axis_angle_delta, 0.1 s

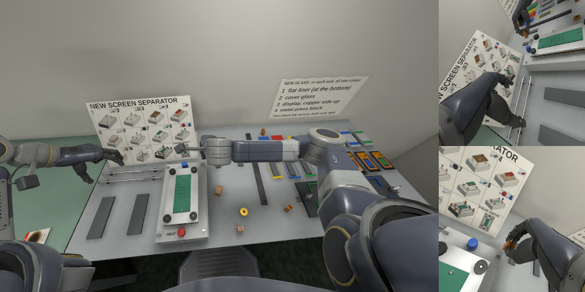R 462 23 125, 8 19 -98, 100 -2 8, 10, tips 15 35 124, 24 60 125, 6 60 125, -10 43 56, -22 41 51. L 393 360 172, 0 0 -100, -65 76 0, 86, tips 15 4 125, 23 -97 126, 7 -97 125, -10 -40 66, -22 -39 60. Base. Head -6 52. Camera 108 -6 623, 62 -6 -78, -10 -99 0

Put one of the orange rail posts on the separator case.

right position: -1.9 1.0 -0.5; rotation: 0.06 0.86 0.51 3.0; gripper: 0.0; thumb: 0.2 1.7 -0.6; index: -0.1 -0.8 -0.3; middle: -0.1 -0.8 -0.4; ring: 0.0 0.0 0.0; little: 0.0 0.0 0.0
left position: 0.0 0.0 0.0; gripper: 8.6; thumb: 0.0 0.0 0.0; index: 0.0 0.0 0.0; middle: 0.0 0.1 0.0; ring: 0.0 0.0 0.0; little: 0.0 0.0 0.0
base: 0.0 0.0 0.0
